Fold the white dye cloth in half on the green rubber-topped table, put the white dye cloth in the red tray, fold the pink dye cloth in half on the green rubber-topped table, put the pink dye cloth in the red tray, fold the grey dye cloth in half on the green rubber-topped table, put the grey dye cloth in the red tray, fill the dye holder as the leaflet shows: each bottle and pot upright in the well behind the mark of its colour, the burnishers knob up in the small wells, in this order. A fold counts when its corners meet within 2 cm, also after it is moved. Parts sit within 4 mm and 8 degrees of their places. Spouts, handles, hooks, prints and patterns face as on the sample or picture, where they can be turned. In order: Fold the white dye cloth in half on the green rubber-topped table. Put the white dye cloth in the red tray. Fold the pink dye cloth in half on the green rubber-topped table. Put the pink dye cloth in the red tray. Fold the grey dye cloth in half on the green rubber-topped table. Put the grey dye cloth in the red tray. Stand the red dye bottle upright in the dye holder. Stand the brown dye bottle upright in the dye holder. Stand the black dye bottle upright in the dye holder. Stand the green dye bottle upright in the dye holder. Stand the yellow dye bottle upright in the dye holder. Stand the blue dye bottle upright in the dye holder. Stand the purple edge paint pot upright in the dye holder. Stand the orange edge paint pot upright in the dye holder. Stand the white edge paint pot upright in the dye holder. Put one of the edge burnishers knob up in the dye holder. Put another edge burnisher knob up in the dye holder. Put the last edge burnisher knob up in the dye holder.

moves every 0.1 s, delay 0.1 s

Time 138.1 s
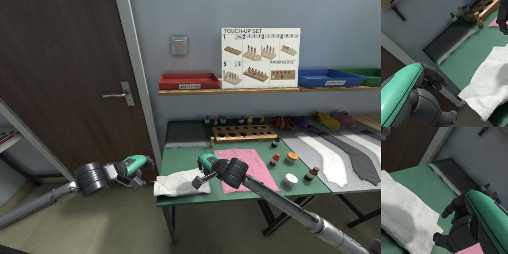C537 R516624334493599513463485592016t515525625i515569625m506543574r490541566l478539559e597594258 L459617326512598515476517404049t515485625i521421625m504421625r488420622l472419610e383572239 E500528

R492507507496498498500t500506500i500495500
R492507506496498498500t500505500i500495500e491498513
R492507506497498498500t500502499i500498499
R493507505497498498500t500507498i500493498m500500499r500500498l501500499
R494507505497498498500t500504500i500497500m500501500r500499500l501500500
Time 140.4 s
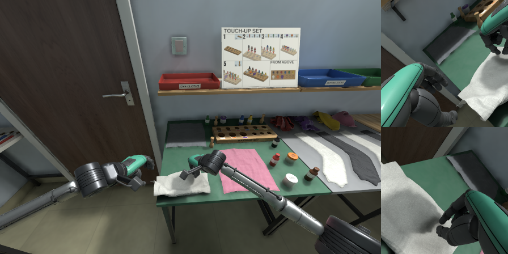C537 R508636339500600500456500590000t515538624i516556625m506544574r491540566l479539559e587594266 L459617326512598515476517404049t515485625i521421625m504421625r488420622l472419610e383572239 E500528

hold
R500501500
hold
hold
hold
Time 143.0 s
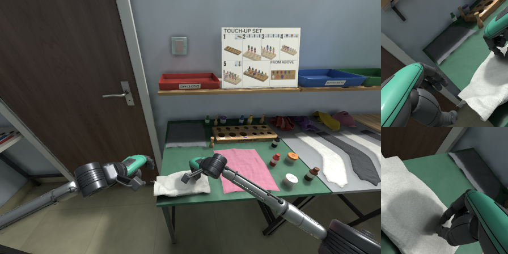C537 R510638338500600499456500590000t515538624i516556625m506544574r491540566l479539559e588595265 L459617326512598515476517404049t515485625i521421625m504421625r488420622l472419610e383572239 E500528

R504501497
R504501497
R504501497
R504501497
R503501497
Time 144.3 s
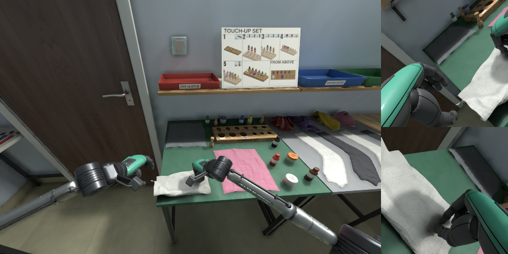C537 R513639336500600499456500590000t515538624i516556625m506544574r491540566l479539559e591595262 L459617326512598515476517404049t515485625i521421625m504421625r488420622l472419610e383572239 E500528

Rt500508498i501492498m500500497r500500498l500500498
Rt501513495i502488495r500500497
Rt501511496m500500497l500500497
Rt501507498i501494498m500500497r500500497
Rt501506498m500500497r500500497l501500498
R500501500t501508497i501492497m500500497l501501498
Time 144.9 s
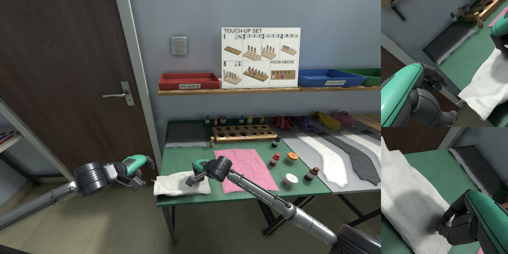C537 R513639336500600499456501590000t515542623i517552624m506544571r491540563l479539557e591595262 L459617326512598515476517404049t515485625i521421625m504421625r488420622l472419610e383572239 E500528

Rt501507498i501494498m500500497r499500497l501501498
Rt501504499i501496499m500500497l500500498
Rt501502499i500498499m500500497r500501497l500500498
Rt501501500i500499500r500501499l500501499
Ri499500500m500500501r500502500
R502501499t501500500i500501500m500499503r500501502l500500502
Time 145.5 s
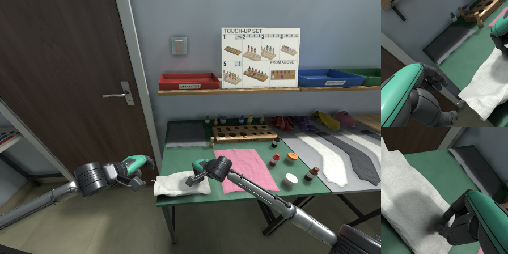C537 R513639336500600499456500590000t515541623i517552625m506544565r490541559l479541553e591595262 L459617326512598515476517404049t515485625i521421625m504421625r488420622l472419610e383572239 E500528

R503501498i500501500m500499504r500500503l500499503
R504501497i500501500m500500503
R505501497m500500503r500499503l500499502
R505501497t500502500i500498500r500500501
R504502497t500503499i500496499m500500499
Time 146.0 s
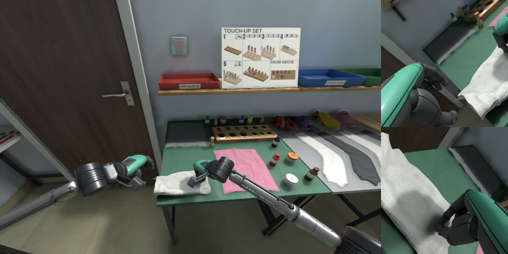C537 R515639335500600500456500590000t515541623i517554625m506543571r490540563l478540556e593594261 L459617326512598515476517404049t515485625i521421625m504421625r488420622l472419610e383572239 E500528

R504502497r499501498l501501499
R505501497t500502500i500498499
R505501496t500501500
R505501496t500501500i500499500
R505502497t500499500i500499500m500500501r500500501l500499501
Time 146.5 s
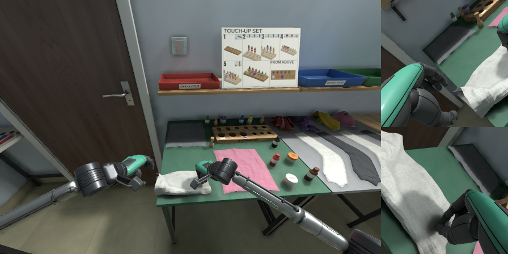C537 R517639333500600500456500590000t515541624i516554625m506544569r490541561l479541555e595594260 L459617326512598515476517404049t515485625i521421625m504421625r488420622l472419610e383572239 E500528

R505502497i500499500m500500502r500499502
Rl500499502
Ri500499500m500500502
R501502499i500500499r500500501
Rr500500501
Ri500501500m500500501
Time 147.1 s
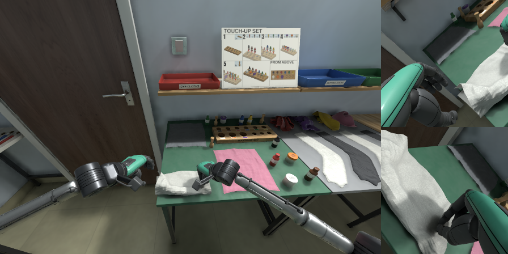C537 R518639333499600500456500590000t515540624i516554625m506544571r490540563l478539557e596594259 L459617326512598515476517404049t515485625i521421625m504421625r488420622l472419610e383572239 E500528

Ri500500501r500500501l501500501
R501501500 Lt500501500i500498500m500501500
Lt500507501i499491501m500512495r500507498l500502500
Lt500517501i496482501m501529477r501527486l503519497
Lt500523499i495478499m502533458r502536466l506538480
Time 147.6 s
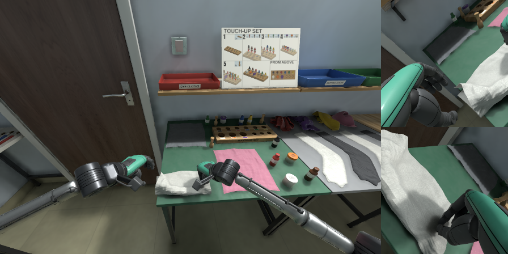C537 R518639333500600499456500590000t515540624i516554626m506544572r490540564l479539558e596594259 L459617326512598515476517404052t515489625i520415626m504428622r488424620l472420610e383572239 E500528

Lt500520497i495483497m502520460r502530452l506539459
Lm501507473r502514463l504522455
Ll501506473
Lm500501495
Lr500500498l501500498
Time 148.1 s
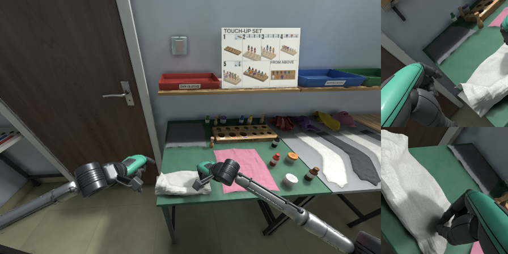C537 R518639333500600499456500590000t515540624i516554626m506544572r490540564l479539558e596594259 L459617326512598515476517404072t515512623i515395624m506456577r490460571l479462563e383572239 E500528

Lt500496501i500504501r500500498
L502500502499501500500t500498501i500502501r500500498
L505500504498503500500t500496501i500503501r500500498l500500499
L507500506497504500500r500500498
L508500507496504500500t500496501i500504501r500499498l499499498
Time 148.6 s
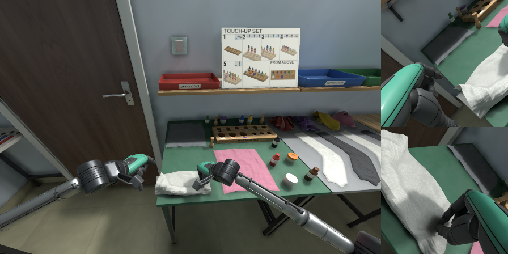C537 R518639333500600500456500590000t515540624i516554626m506544572r490540564l479539558e596594259 L461617327513598513474516405067t515509624i515397625m506456575r490461568l479462561e383573241 E500528

L508501507496505499500t500496501i500504501e505503513
L508501508496505499500t500492502i500508502m500500498r500499498l500499498
Rm500500501 L508501508496506499500t500497500i500503500m501500500r499500500l501500500
L510501508495506500500t500496499i500504499
L510502508494507500500t500496499i500504499m500500501r500500501
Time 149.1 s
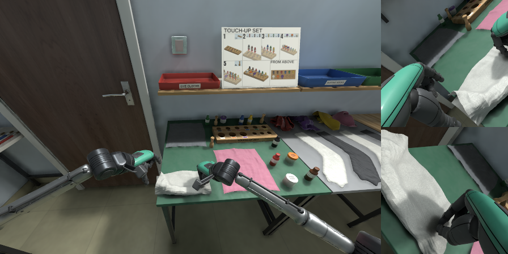C537 R518638333500600500456500590000t515540624i516554626m506544573r490540564l479539558e596593259 L465618330515599504465509407056t515502625i515405626m506456574r490460566l479461559e387575247 E500528

L510503508494507499500t500497500i500503500m500500499r500500499
L509504507495507499500i500502500m499500500r501500500
L507504506496505499500t500495500i500504500
L506506505497503500500t500497500m500500501
L506508503t500497500i500504500r499500500
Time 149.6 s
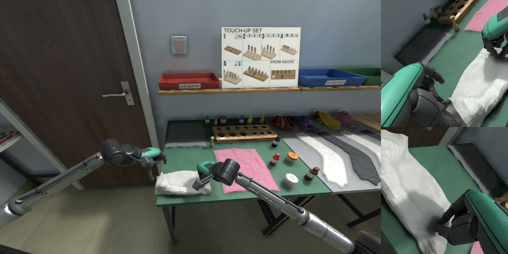C537 R518639333500600500456500590000t515540624i517554626m506544573r490540564l479539558e596593259 L470620334515599493455500411048t515497625i515410626m506456574r491460566l479461560e392578254 E500528

L506510502t500497500i500505500r499500500
L505511502
L504512502t500497500i500503500
L503512502t500497500i500502500
L503512501t500497500i500502500
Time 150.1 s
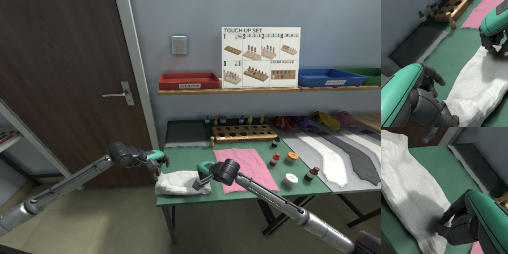C537 R518639333500600500456500590000t515540624i517554626m506544573r490540564l479539558e596593259 L472626335515599492454499411041t515492625i515416626m506456575r490460566l479461560e395582256 E500528

L503511501t500497500i500502500
L502510501t500497500
L501509501t500498500i500504500m500500499
L500506500t500501500i500501500
Lt500499500i500502500
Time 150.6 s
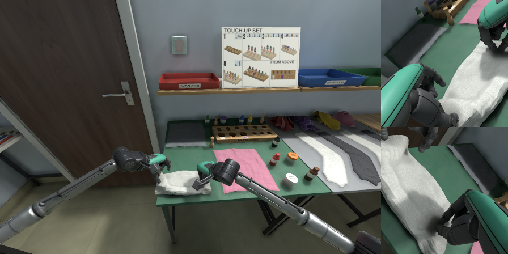C537 R518639333499600499456500590000t515540624i517554626m506544573r490540564l479539558e596593259 L473631335515599492454499411036t515489625i515420626m506456574r490460566l479461560e396584256 E500528

L500500500i500498500
Lm500500501
hold
Lt500499500i500502500
L500500500
L500501500t500494499i500507499m500500498r500500498l500500499
Lt500497500i500503500m500500499r501500500l499500500
L500501500500500499500t500496500i500505500r501500500l500499500
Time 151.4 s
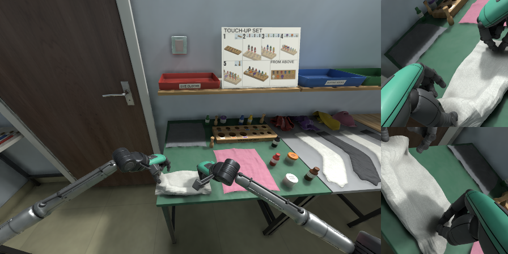C537 R518639333499600499456500590000t515540624i517554626m506544573r490540564l479539558e596593259 L473631335515599492454500411030t515485624i515424625m506456573r490460565l479461559e396584255 E500528

L499501500t500496500i500504500m500500501r500500501l500500501
Lt500494500i500505500
Lt500496500i500505500
L500501500t500494500i500504500
Lt500496500i500505500
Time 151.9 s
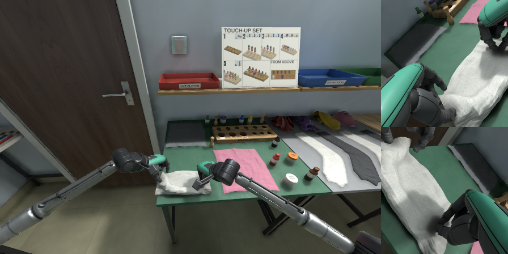C537 R518639333500600499456500590000t515540624i517554626m506544573r490540564l479539558e596593259 L473632335516598492454500411022t515480624i515429625m506456574r490460566l479461560e396584255 E500528

L499501500t500494500i500505500
Lt500491500
L499501501t500494500i500506500
Lt500494500
L500501500t500496500i500505500
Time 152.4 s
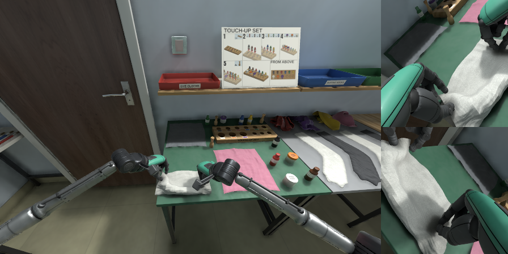C537 R518639333499600500456500590000t515540624i517554626m506544573r490540564l479539558e596593259 L473632335516598492454500411008t515470625i515437626m506456574r490460566l478461560e396584255 E500528

Lt500496500i500505500
L499501500t500495500i501505500
Lt500495500i501505500
Lt500495500i501506500
Lt500495500i500505500
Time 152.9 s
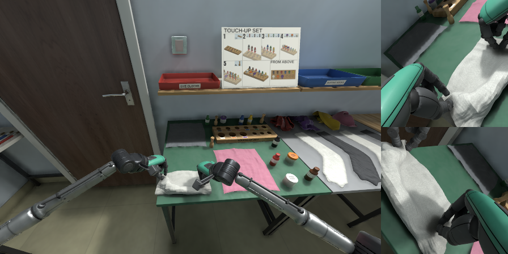C537 R518639333499600499456500590000t515540624i517554626m506544573r490540564l479539558e596593259 L472633335516598492454500411000t515464625i516443626m506456574r490460566l478461560e396584255 E500528

Lt500495500i501506500
Lt500495500i501506499
Lt500493499i501507498
Lt500492499
Lt500493498i501507498l500500499
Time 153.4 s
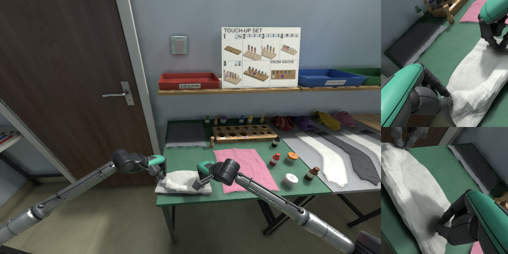C537 R518639333499600499456500590000t515540624i517554626m506544573r490540564l479539558e596593259 L472633335516598492454500411000t515460626i517446626m506456574r490460566l478461560e396584255 E500528

Lt501488495i502513495m500500497r500500498l501500498
Lt501483493i503519493r500500497l501500497
Lm500500497
Lt501482493m500500497r500500497l501500497
Lm500500497r500500497
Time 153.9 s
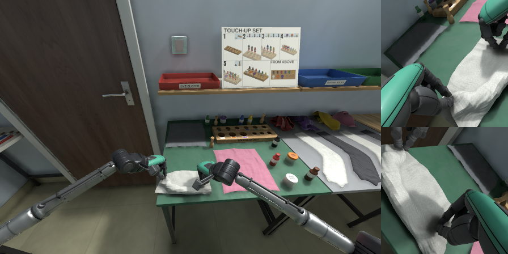C537 R518639333499600499456500590000t515540624i517554626m506544573r490540564l479539558e596593259 L472633335516598492454500411000t517462626i520448626m506456571r490460563l479461557e396584255 E500528

Li500517493m500500497l501500497
L500499499m500500497r500500497
L500496498501499500500m500500497l500500498
L500494497501498500500m500500497r500499497l500500498
L500494496501497499500m500500497l500499498
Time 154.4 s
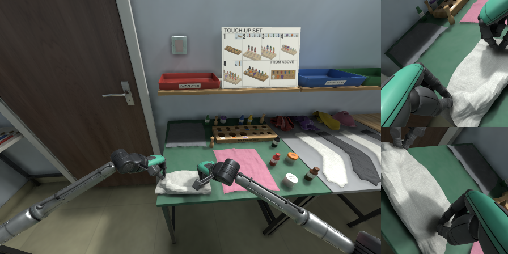C537 R518639333499600499456500590000t515540624i517554626m506544573r490540564l479539558e596593259 L472631334516598493455501411000t515461625i517448626m506456566r491460559l479461553e395583254 E500528

L500494496501497499500m500500497
L500493495502497500500m500499498r499499499l500499499
L500493494502497500500r499499499l500499499
L500492493501497499500
L499492492501497499500r500499499l500499499
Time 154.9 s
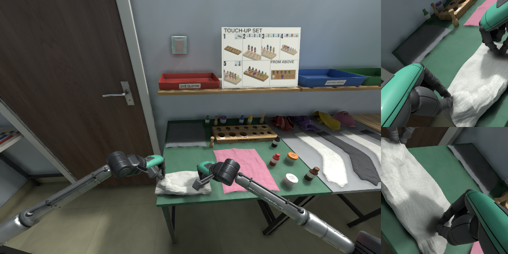C537 R518639333499600499456500590000t515540624i517554626m506544573r490540564l479539558e596593259 L472628332517598496460504408000t515461625i517448626m506455563r490459557l479459552e394583252 E500528

L500493491502497500500r500499499
L500494490502496500500
L500495490502496499500r500498499
L500495489502496499500
L500496489502497499500
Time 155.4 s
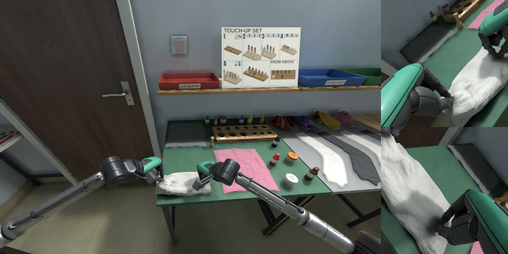C537 R518639333499600499456500590000t515540624i517554626m506544573r490540564l479539558e596593259 L472625327519598501466508406000t515461625i517448626m506455563r490457556l478459551e391582248 E500528

L500496489502497499500
L501497489502497500500
L501497490502497500500
L500497491501497499500
L500498491501498499500
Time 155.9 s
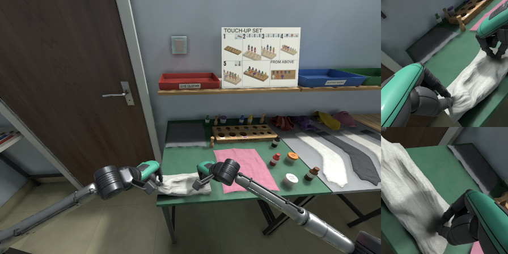C537 R518639333499600499456500590000t515540624i517554626m506544573r490540564l479539558e596593259 L472623321520598506473512405000t515461625i517448626m506455563r490457556l478459551e388580242 E500528

L500498492501498500500
L500499492501498500500
L500499493501498500500
L501500495501499500500
hold
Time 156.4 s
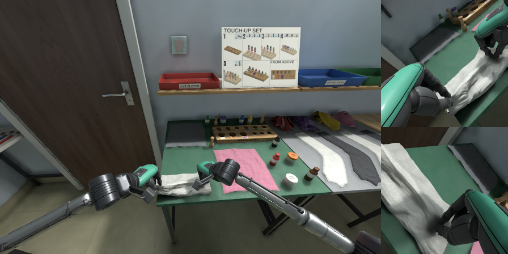C537 R518638333499600499456500590000t515540624i517554626m506544573r490540564l479539558e596593259 L472622318520598509476514404000t515461625i517448626m506455563r490457556l478459551e387580239 E500528

L500500499
hold
hold
L500500498
L500501495
L500501493
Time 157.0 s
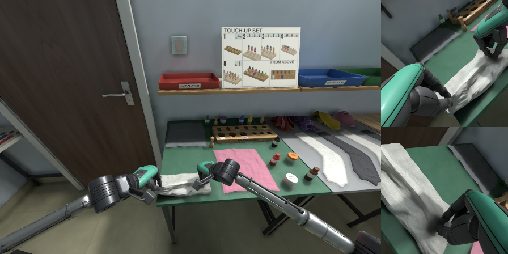C537 R518639333499600499456500590000t515540624i517554626m506544573r490540564l479539558e596593259 L472622317520598509476514404000t515461625i517448626m506455563r490457556l478459551e387579238 E500528

R501502499500500499500 L501501493
L501502492
R501502500 L501504491
L501504490
L501505490e497495495
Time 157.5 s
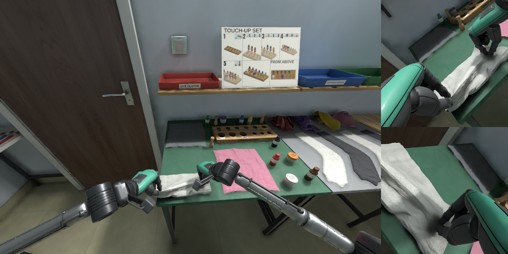C537 R518638333500600500456500590000t515540624i517554626m506544573r490540564l479539558e596594259 L473624313520598509476514404000t515461625i517448626m506455563r490457556l478459551e386579236 E500528

L501505490e497495496
L501505491
L501507492
L501507494
L501507495
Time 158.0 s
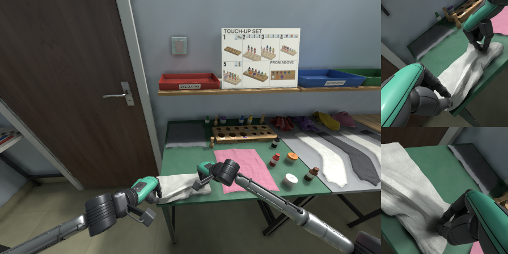C537 R518639333500600500456500590000t515540624i517553626m506544573r490540564l479539558e596594259 L473627308520598509476514404000t515461625i517448626m506455563r490457556l478459551e385578234 E500528

L501507495
L501506496
L501505497
L501503498
hold
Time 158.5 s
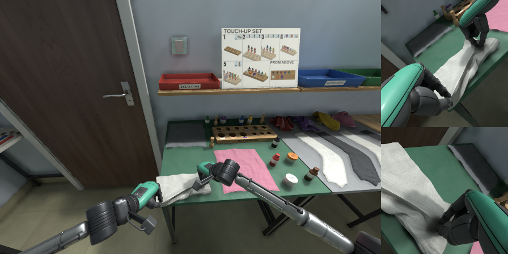C537 R518639333500600500456500590000t515540624i517553626m506544573r490540564l479539558e596594259 L474631306520598509476514404000t515461625i517448626m506455563r490457556l478459551e386579232 E500528

hold
hold
L500498502
L499497505499499500500
L498497507
L498498507499499500500
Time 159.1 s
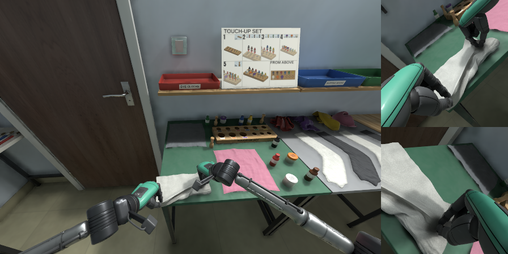C537 R518639333500600500456500590000t515540624i517553626m506544573r490540564l479539558e596594259 L474630307520598509476514404000t515461625i517448626m506455563r490457556l478459551e386580233 E500528

L499498507499499500500
L499497508499498500500
L498497509498498500500
L498498510
L498499511498499501500
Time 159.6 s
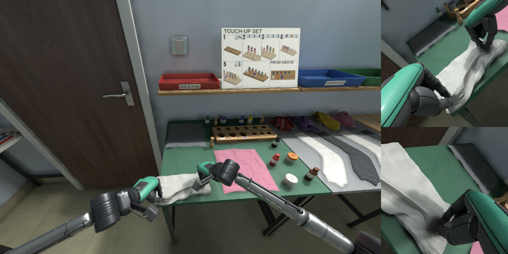C537 R518639333500600500456500590000t515540624i517554626m506544573r490540564l479539558e596594259 L473629311520598507479511403000t515461625i517448626m506455563r490457556l478459551e387581235 E500528

L498499511498498501500
L497499513498498501500
L497500514498497501500
L498500515497497501500
L498501515497497502500
